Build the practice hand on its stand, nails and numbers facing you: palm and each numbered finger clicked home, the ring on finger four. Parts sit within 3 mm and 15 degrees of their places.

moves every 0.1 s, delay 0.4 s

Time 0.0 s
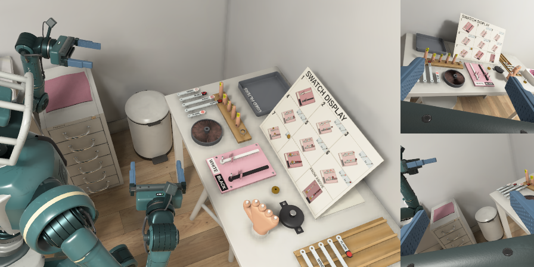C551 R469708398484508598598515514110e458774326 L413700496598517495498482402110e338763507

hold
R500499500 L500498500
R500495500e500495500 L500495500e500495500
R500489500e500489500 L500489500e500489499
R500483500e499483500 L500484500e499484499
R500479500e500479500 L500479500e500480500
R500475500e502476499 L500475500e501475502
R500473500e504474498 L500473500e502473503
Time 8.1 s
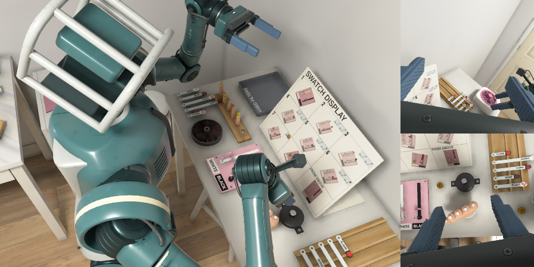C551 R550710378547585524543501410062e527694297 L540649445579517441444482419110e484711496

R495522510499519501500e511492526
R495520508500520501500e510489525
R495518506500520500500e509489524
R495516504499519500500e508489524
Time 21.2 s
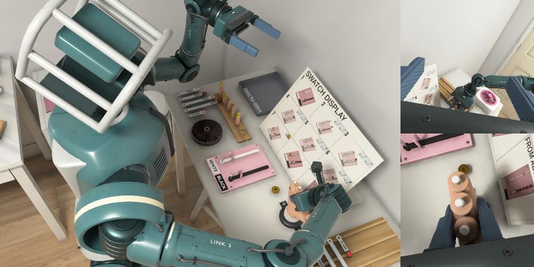C551 R573756398481585549593499537027e537681318 L540648445579517441444482419110e484711496

hold
R501500501
hold
hold
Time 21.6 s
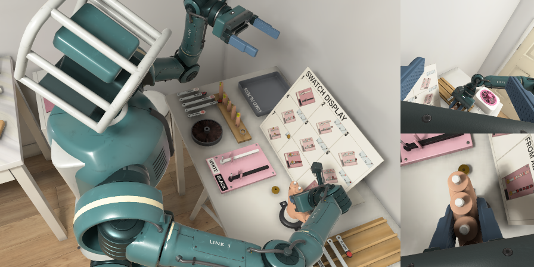C551 R572756398481585550593499537027e537682318 L539648445579517441444482419110e484711496

hold
R500498501
R500495501
hold
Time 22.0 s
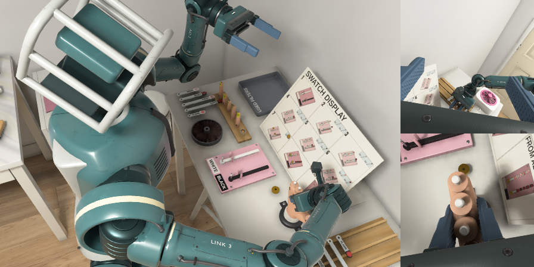C551 R572756398481585549593499537027e537681318 L540648445579517441444482419110e484711496

hold
hold
R499499500
hold
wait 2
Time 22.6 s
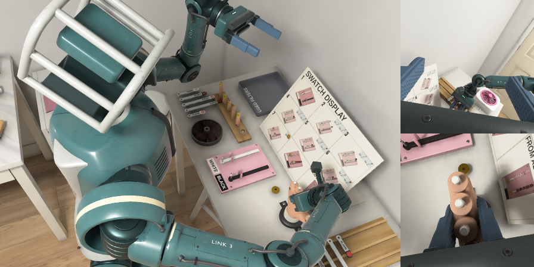C551 R572756398481585549593499537027e537681318 L540649445579517441444482419110e484711496

R500499500
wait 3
R500500500500500500517 L498510507502502501460
R500498499 L496522515505503503460
R501490496 L495536524509505505460
R503481490 L494545529511507506460e470516503
R506472482 L494549532512508507460e469516502
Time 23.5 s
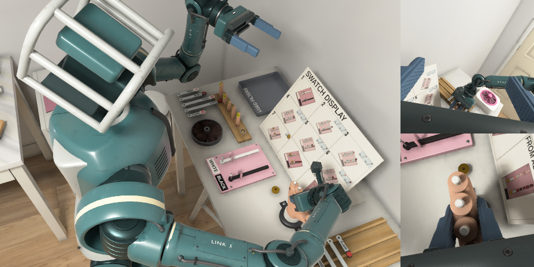C551 R572756398481585549593499537027e537681318 L540649445579517441443482420110e484711496

R508468474 L493549532512507507463e471512503
R508473467 L493549533512507507500e473509503
R508481461 L493549533512507508500e475506503
R508490456 L493549534512507508500e470498510
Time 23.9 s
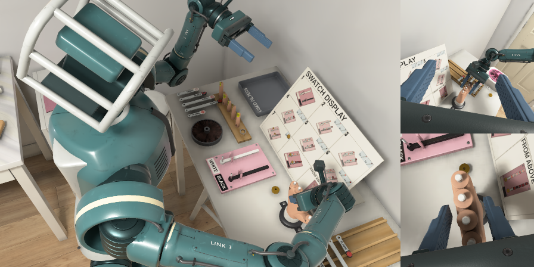C551 R574748394482585549593499536044e537677314 L537668458570533437437489423072e471719498

R508496453 L493550534513508508500e467493515
R508499451 L493549535513508507500e467488517
R508500451 L493549534512507507500e471486515
R508501451 L492549534512507507500
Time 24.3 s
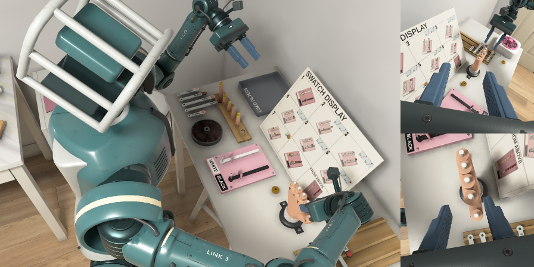C551 R577739378481585549593499536044e534672303 L534688472559550437429494429044e459721500

R507500452 L492549535513507507500
R506500461500500500500 L492549535513507507500e487487510
R504501474 L493548535513507507500e487481514
R502501488 L492548536513507507500e493484511
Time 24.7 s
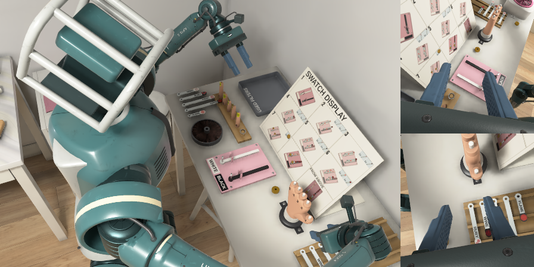C551 R581739357481585549593500536044e529672293 L531709486546566441422499437044e447716505

R501500496 L492548537513507507500
L492547536512507507500
L493546535511506507500
L494540531507504504500
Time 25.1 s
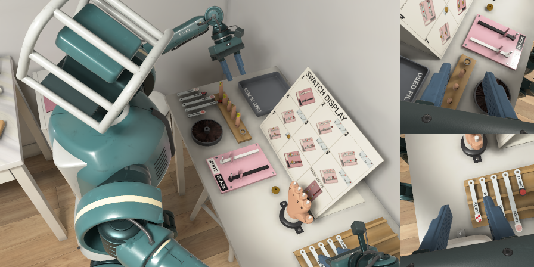C551 R582739345481585549593500536044e527673288 L527730501532580450415501447044e442711510

L495531525504502502500
L497518514
hold
L500500500
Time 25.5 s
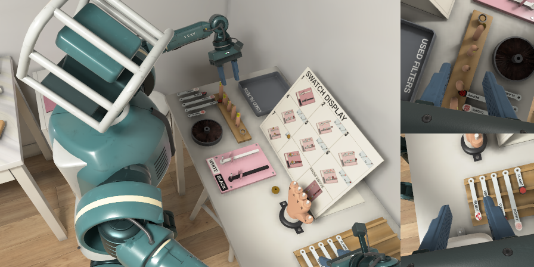C551 R583739345481585549593500536044e527673289 L524749516521589459411500455044e444708511

hold
L500500500
hold
hold
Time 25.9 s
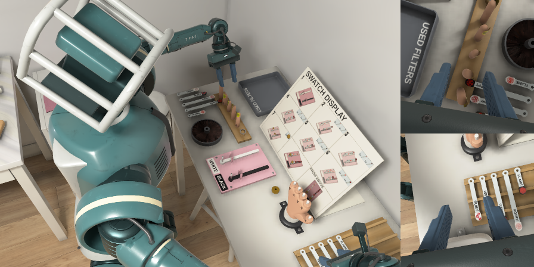C551 R583739345481585549593500536044e527673289 L524754519520590461411500455044e444708511

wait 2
L499502500501497500500
L498505499502493501500
L497508499502489502500e490507495
L496511499503486502500
R501500499 L496516498504486502500
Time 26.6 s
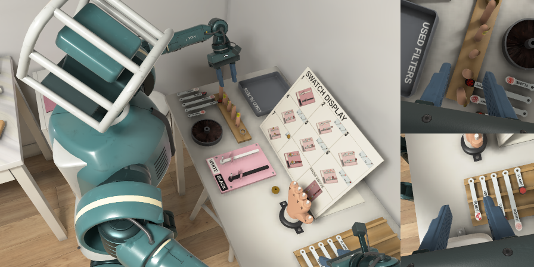C551 R583739345481585549593500536044e527673289 L523754519521590462411500454044e444709511

L497520498503488502500
R500500500 L499525498502492502500
L501528498501496501500
L502526498
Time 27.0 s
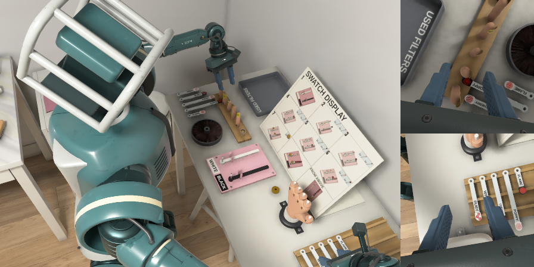C551 R583739345481585549593500536044e527673289 L522759519524592470421500438044e439711509

L501519499
L501510499
hold
hold
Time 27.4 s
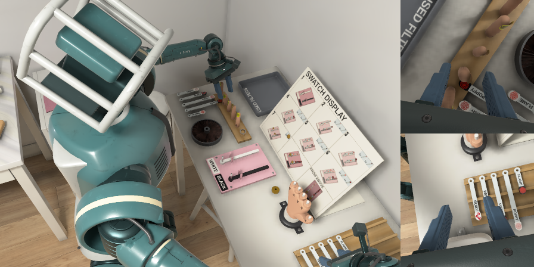C551 R583739345481585549593500536044e527673289 L522769518525593473426500432044e438714507

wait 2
L500500501500499500484
L501500502500499500460
L501500501500500500460
L500500500500501500467
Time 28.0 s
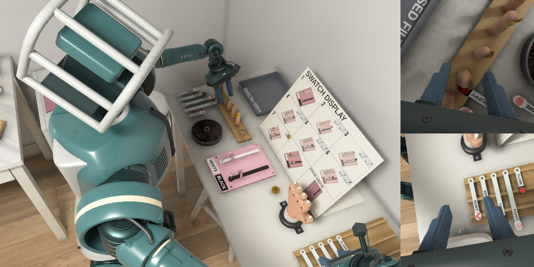C551 R583739345481585549593500536044e527673289 L522772517525593473426500432044e439716506

hold
hold
hold
L500498500
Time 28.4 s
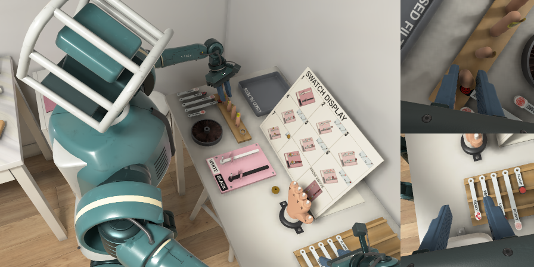C551 R583739345481585549593500536044e527673289 L523772518525593473426500432018e439716506

L500491500
L501481500e499497502
L503468498
L507458494
L516458487500501500500
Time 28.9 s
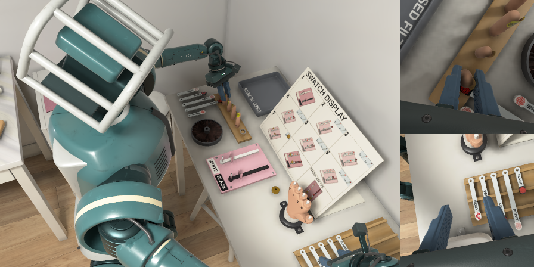C551 R583739345481585549593500536044e527673289 L522772518525593473426500432017e439716506

L526462480
L532466475500502500500
L535466473500503500500e538499498
L534468472499503500500e540501495
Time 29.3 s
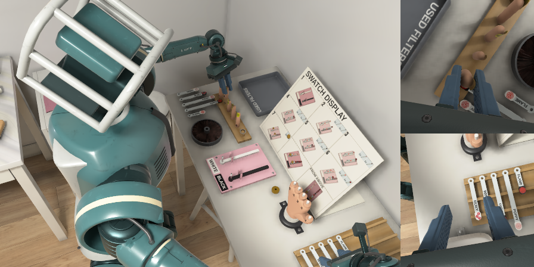C551 R583739345481585549593500536044e527673289 L524760517525593474426501432017e439712508

L534470470499502500500e540499493
L531474468500502500500e538499491
L529477466500503500500
L527480463499503500500e532495491
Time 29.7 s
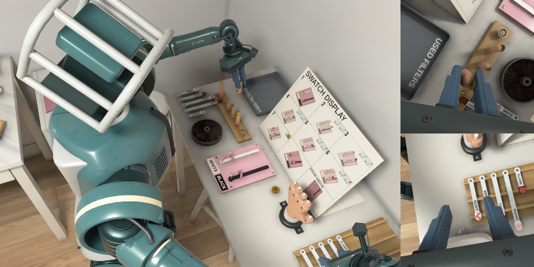C551 R583739345481585549593500536044e527673289 L538742506524593473424501435017e456710509

L524482460499503499500e529492493
L521486457500503499500
L519490455500503500500
L517493453499503500500e525495487
